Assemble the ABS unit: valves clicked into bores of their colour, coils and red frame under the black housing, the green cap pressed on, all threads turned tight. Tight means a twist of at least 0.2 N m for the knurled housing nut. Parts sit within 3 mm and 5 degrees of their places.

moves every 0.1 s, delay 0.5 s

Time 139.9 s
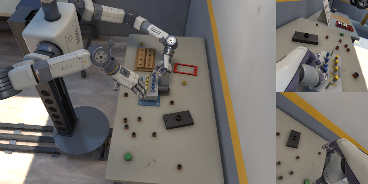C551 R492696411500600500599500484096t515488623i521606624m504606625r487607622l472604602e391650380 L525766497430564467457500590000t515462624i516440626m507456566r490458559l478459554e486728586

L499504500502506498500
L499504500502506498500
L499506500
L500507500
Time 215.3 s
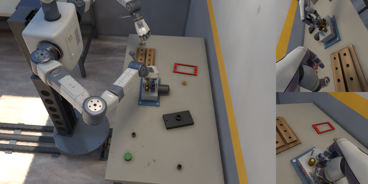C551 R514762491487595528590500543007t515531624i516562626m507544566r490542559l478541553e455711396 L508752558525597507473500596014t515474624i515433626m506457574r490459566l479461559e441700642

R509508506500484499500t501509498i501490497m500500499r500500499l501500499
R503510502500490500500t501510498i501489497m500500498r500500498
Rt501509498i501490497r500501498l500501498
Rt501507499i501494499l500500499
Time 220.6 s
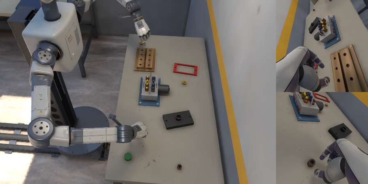C551 R496777406489598514576500565015t515526625i515568626m506544574r490540566l479539560e408709369 L508752558525597507473500596014t515474624i515433626m506457574r490459566l479461559e441700642

hold
hold
hold
R499506506504500504500t500496500i500503500
R497511512508500507500
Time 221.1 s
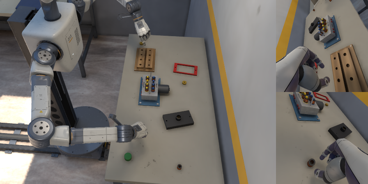C551 R497777406489599513576500565015t515526625i515568626m506544574r490540566l479539560e408709369 L508752558525597507473500596014t515474624i515433626m506457574r490459566l479461559e441700642

R497514513508500507500
R498513508506500505500
R499512504
R500511501
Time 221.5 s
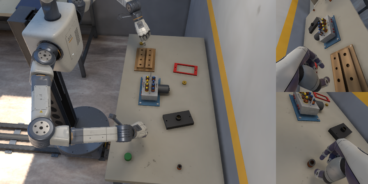C551 R497777406489598513576500565015t515526625i515568626m506544574r490540566l479539560e408709369 L508752558525597507473500596014t515474624i515433626m506457574r490459566l479461559e441700642

hold
R500502500
R500500500
hold
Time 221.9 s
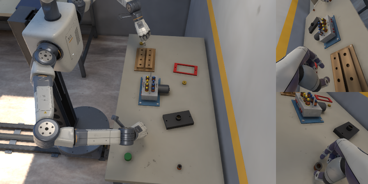C551 R495782411480595523576500565020t515522625i515571626m506544574r490540566l479539560e411712370 L509752558525597507473500596014t515474624i515433626m506457574r490459566l479461559e441700642

hold
hold
R500500500501500501500t501507500i500495500
hold
Rt500507500i499494500
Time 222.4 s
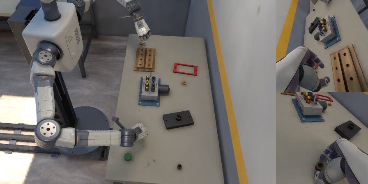C551 R495785411480595523576500565020t515522625i515571626m506544574r490540566l479539560e412714370 L508752558525597507473500596014t515474624i515433626m506457574r490459566l479461559e441700642

Rt500506500i500494500
R500500500499500499500t499505500i500494500
Rt500501500e500496499
Rt500505498i501495498r500500499
R500500500t501510497i502491497m500500497r500500497l500500498
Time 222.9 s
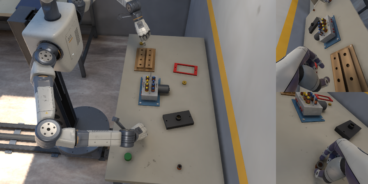C551 R495785411479595524576500565013t515527625i515567626m506544574r490540566l479539560e412714371 L508752558525597507473500596014t515474624i515433626m506457574r490459566l479461559e441700642

R500497500t501514496i502489496
R500492502m500500497r500500497l501500497
R502489509500501500500i501489496m500500497r500500497
R504488518500502500500i501489497m500500497r500500497l501501498
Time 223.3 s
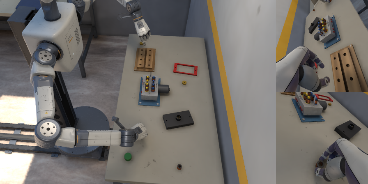C551 R495784411480595523576500565009t515530625i515563626m506544574r490540566l479539560e412713370 L508752558525597507473500596014t515474624i515433626m506457574r490459566l479461559e441700642

R508485530500503500500m500500497r500500497l500500498
R510481540500504500500
R511478547501505500500t502512497m500500497r500501497l500500498
R512478550501506500500e518493504
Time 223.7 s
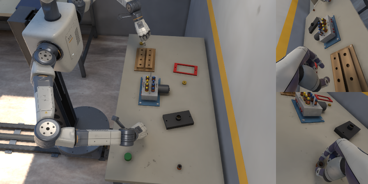C551 R495783411480595523576500565007t515531624i516562625m507544571r490540563l479539557e412713370 L508752558525597507473500596014t515474624i515433626m506457574r490459566l479461559e441700642

R512478550500505500500m500500497r500501497l500501498
R512477550500505500500
R511477550500506500500m500500497r500501498l500501498
R511477550500506500500
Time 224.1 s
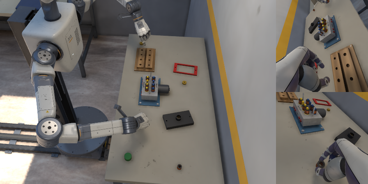C551 R498776424481595524579500561007t515531624i515562626m507544568r490540560l479539555e414712371 L508752558525597507473500596014t515474624i515433626m506457574r490459566l479461559e441700642

R512478550500505500500
R512478550501505500500i502488496m500501499r499502499l500501499e534492517
R512478551501506500500
R512477550500506500500
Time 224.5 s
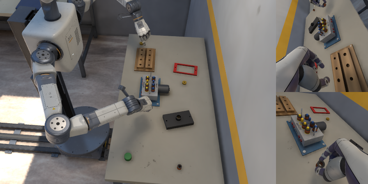C551 R503767444483595526583500555007t515532625i515563626m507544565r490541557l478540552e423709373 L508752558525597507473500596014t515474624i515433626m506457574r490459566l479461559e441700642

R512477550500506500500
R512480548500506499500
R510498542500506499500
R507517533500506500500
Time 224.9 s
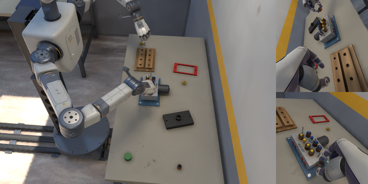C551 R508759464485595527587500549007t515531625i515562625m507545562r490543556l478542551e435707379 L508752558525597507473500596014t515474624i515433626m506457574r490459566l479461559e441700642

R504530518500506500500e511514514
R502529506
R500520499500502500500
R499508499
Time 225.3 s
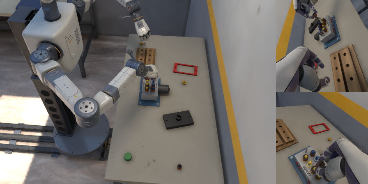C551 R513750484488595528591500542007t515531625i515562625m507545562r490543555l478542550e450705389 L508752558525597507473500596014t515474624i515433626m506457574r490459566l479461559e441700642

hold
hold
hold
R508500499501503499500
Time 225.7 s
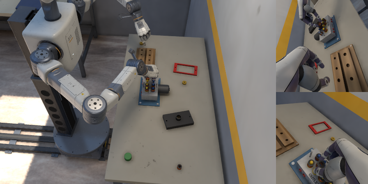C551 R514761491489595529593500536007t515531625i515562625m507545562r490543555l478542550e455709396 L509752558525597507473500596014t515474624i515433626m506457574r490459566l479461559e441700642

R516500498501505499500
R520501498500506499500
R520500498500506500500
R513500499
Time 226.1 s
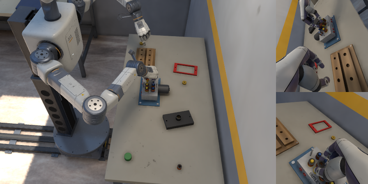C551 R514762491489595529594500535007t515531625i515562625m507545562r490543555l478542550e455710396 L508752558525597507473500596014t515474624i515433626m506457574r490459566l479461559e441700642

hold
R500500500500501499500
hold
hold
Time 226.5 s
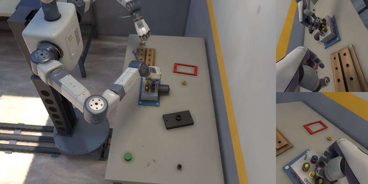C551 R520762490492595530596499529007t515531625i515562625m507545562r490543555l478542550e456711397 L508752558525597507473500596014t515474624i515433626m506457574r490459566l479461559e441700642

hold
R500503500
R500507499
R500510499
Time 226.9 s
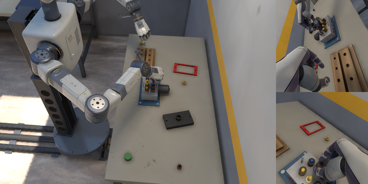C551 R523762490493595530596499526007t515531625i515562625m507545562r490543555l478542550e457711398 L508752558525597507473500596014t515474624i515433626m506457574r490459566l479461559e441700642

R500511500
R500512500
R500512500
R500511500e500502501
R500508500
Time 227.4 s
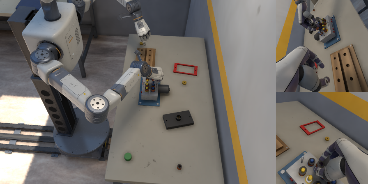C551 R523763490493595530596499526007t515531625i515562625m507545562r490543555l478542550e457712398 L508752558525597507473500596014t515474624i515433626m506457574r490459566l479461559e441700642

R500504500
hold
hold
Rt501509497i501492498
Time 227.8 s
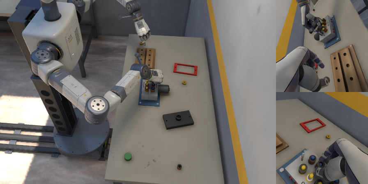C551 R523768490493595530596499526007t515531625i515562625m507545562r490543555l478542550e457715399 L508752558525597507473500596014t515474624i515433626m506457574r490459566l479461559e441700642

R500499500t500503499i500497499
R500493500t500499500i500501500
R500486500t500497500i500503500
R500479500499501500500t500495500i500504500
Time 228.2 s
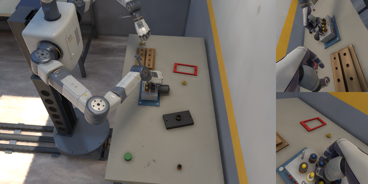C551 R523770490493595530596498526007t515531625i515562625m507545562r490543555l478542550e457715399 L508752558525597507473500596014t515474624i515433626m506457574r490459566l479461559e441700642

R500475499499504500500
R501469492499508500500m500499503r500498502l501499502
R503467481499512501500m500499506r500499504l500499503
R505481465498514501500r500498507l501498506e489486484
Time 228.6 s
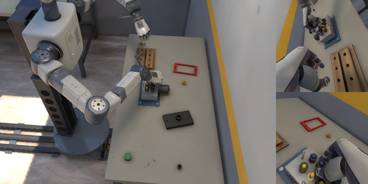C551 R522769490493595530596499526009t515530625i515563625m507545562r490543555l478542550e457714399 L508752558525597507473500596014t515474624i515433626m506457574r490459566l479461559e441700642

R508498452498514501500m499500505l500499503e482493479
R510510444498514501500m499501504r500500504e478498477
R511511442499514501500r500500502l500500502
R510512443498514501500m500500502r500500502
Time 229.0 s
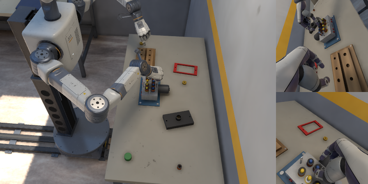C551 R523759489495595530598499521015t515526625i515567625m507545563r490543556l478542551e457710398 L508752558525597507473500596014t515474624i515433626m506457574r490459566l479461559e441700642

R509512444498513501500m500500502r500500502
R510511444498513500500m500500502r500500502l501500502
R510512443498514500500m500500502r500499501e482500487
R510511444498514500500t500501500r500499501e484499489
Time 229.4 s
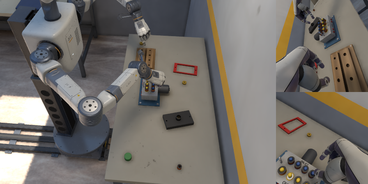C551 R526756472499596528600500502015t515526625i515568626m506544569r490541563l478540555e451707391 L508752558525597507473500596014t515474624i515433626m506457574r490459566l479461559e441700642

R510511444498514501500l500499501e487498491
R510512444498514501500m500499501e489500493
R510511445499513501500
R510511444498513501500
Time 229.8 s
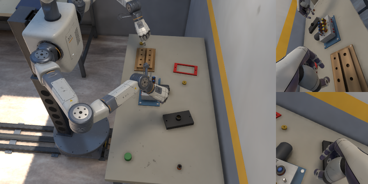C551 R530760449503597526599501483016t515526625i515568626m506544572r490541565l478540558e443708384 L508752558525597507473500596014t515474624i515433626m506457574r490459566l479461559e441700642

R510512443498514500500
R510512444498514500500
R510511443498514500500e500501500
R510511444498514501500e503500502
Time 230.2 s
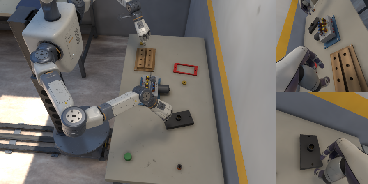C551 R534765426507597522594501465015t515526625i515568626m506544573r490540566l478539559e437708380 L508752558525597507473500596014t515474624i515433626m506457574r490459566l479461559e441700642

R510511444498514501500e506502504
R510511445498513501500e509504506
R510511446498513500500e512506508
R508509454498511500500e511503508
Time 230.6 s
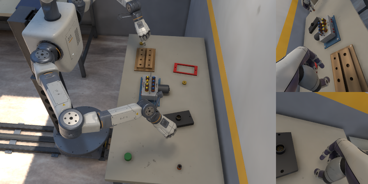C551 R538770404510598519585501448014t515526624i515568626m506543574r490540566l478539560e435709379 L508752558525597507473500596014t515474624i515433626m506457574r490459566l479461559e441700642

R506507464498509500500e511504508
R504504480499505500500
R502502493
hold
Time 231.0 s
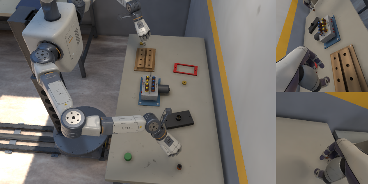C551 R542774381512598515574501433014t515526624i515568626m506543574r490540566l478539560e437710380 L508752558525597507473500596014t515474624i515433626m506457574r490459566l479461559e441700642

hold
hold
R506506501503501496500t500496500i500503500
R511512501506501492500
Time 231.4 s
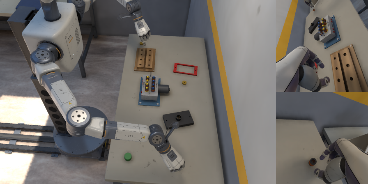C551 R545777366513598512565501424014t515526624i515568626m506543574r490540566l478539560e441711383 L508752558525597507473500596014t515474624i515433626m506457574r490459566l479461559e441700642

R512515501507500492500i500503500
R509513501505500494500
R505511501503500496500
R501511501
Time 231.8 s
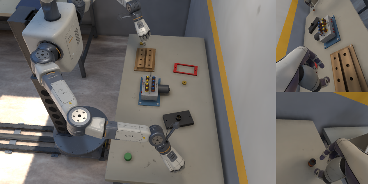C551 R545777366513598512565500424014t515526625i515568626m506543574r490540566l478539560e441711383 L508752558525597507473500596014t515474624i515433626m506457574r490459566l479461559e441700642

hold
R500503500
hold
hold
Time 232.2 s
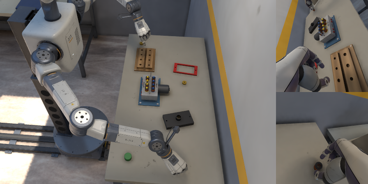C551 R550782366523595520565500424020t515523625i515571626m506543574r490540566l478539560e442715385 L509752558525597507473500596014t515474624i515433626m506457574r490459566l479461559e441700642

hold
Rt500506500i500495500
R500500500501500499500
R500500500500500500500t500506500i500494500
Rt500505500i500494500
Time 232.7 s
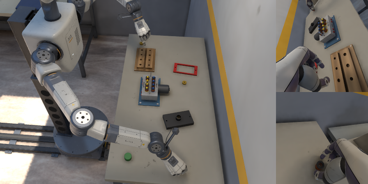C551 R550785367524595520565500424020t515523625i515571626m506543574r490540566l478539560e443717386 L508752558525597507473500596014t515474624i515433626m506457574r490459566l479461559e441700642

Rt500504500i500494500
Rt500504500i500494500
Rt500503499i500496499
R500499500t500507497i501492497m500500498r500500498l501501498
R500496501t501511496i502490496m500500497r500500497
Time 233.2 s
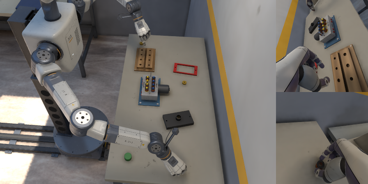C551 R550785367524595520565500424011t515529625i516566626m506543574r490540566l478539560e442717386 L508752558525597507473500596014t515474624i515433626m506457574r490459566l479461559e441700642

R499492503m500500497l501501497
R496490511t501511497i502490497m500500497r500500497
R493490522m500500497r500500497l501500498
R489488536i501489497m500500497l500500498e489492489
R487486547t501511497m500500497r500500497l500500498e487489489
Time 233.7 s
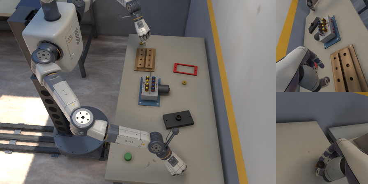C551 R550785367524595520565500424008t515530625i515562626m506543574r490540566l478539559e443717386 L508752558525597507473500596014t515474624i515433626m506457574r490459566l479461559e441700642

R485484553m500500497l500500498
R484484556t501512497m500500497r500501497l500501498
R484483557
R484484556m500501497r500501498l500501498
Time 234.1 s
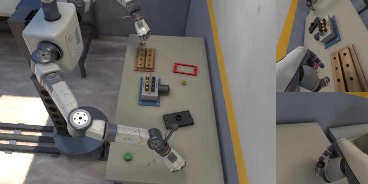C551 R549781371524595520565500424007t515531624i516562625m506544570r490540562l479540556e440716384 L508752558525597507473500596014t515474624i515433626m506457574r490459566l479461559e441700642

R484484556e504497502
R484484557e508495504
R484484557t501511497r500501499l500501499e512496507
R484485557e516498510
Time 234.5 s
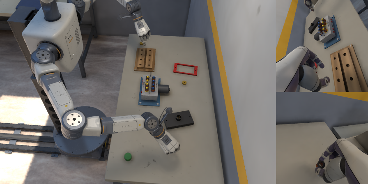C551 R543775391524595520565499424007t515531624i516562625m506544566r490540559l479540553e436712380 L508752558525597507473500596014t515474624i515433626m506457574r490459566l479461559e441700642

R484484556
R484484556r499501499
R484484556
R484484557e526499522
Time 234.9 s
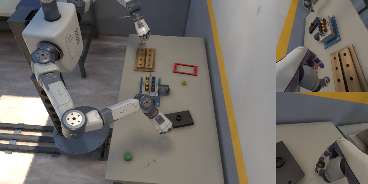C551 R536769413524595520565499424007t515531624i516562625m506545563r490541557l478541552e437711380 L508752558525597507473500596014t515474624i515433626m506457574r490459566l479461559e441700642

R484484557e528496525
R484484556e529495528
R484485556
R484484556
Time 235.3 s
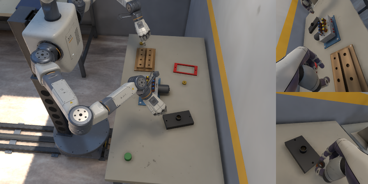C551 R530762435524595520565500424007t515531624i516562625m506545563r490542556l478542551e444711385 L508752558525597507473500596014t515474624i515433626m506457574r490459566l479461559e441700642

R484484556
R485487554e527497543
R487502548
R489518538
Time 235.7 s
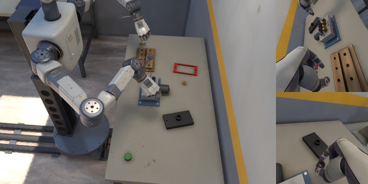C551 R523756458524595520565500424007t515531624i516562625m506545563r489543556l478542551e454710395 L508752558525597507473500596014t515474624i515433626m506457574r490459566l479461559e441700642

R493531522
R498532508
R500522500
R500509499
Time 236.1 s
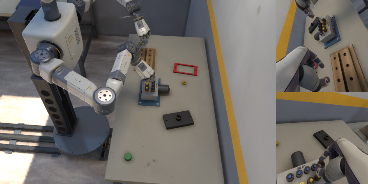C551 R517750480524595520565500424007t515531624i516562625m506545563r489543556l478542551e466710410 L508752558525597507473500596014t515474624i515433626m506457574r490459566l479461559e441700642

hold
hold
hold
R500503500499495499500e500495497
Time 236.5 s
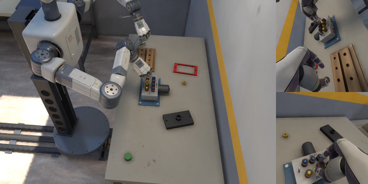C551 R514759491524595520565500424007t515531624i516562625m506545563r489543556l478542551e469716420 L508752558525597507473500596014t515474624i515433626m506457574r490459566l479461559e441700642

R500507501498491499500
R500509500498492499500
R500510500
R500512500
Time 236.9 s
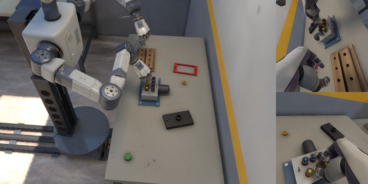C551 R514762490524595520565500424007t515531624i516562625m506545563r489543556l478542551e468717419 L508752558525597507473500596014t515474624i515433626m506457574r490459566l479461559e441700642

R500513500
R500511500
R500508500
R500505500
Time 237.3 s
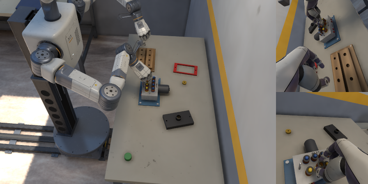C551 R514764491523595520571498430007t515531624i516562625m506545563r489543556l478542551e468716418 L508752558525597507473500596014t515474624i515433626m506457574r490459566l479461559e441700642

hold
hold
Rt501508498i501491497
R500499500t500503499i500497499
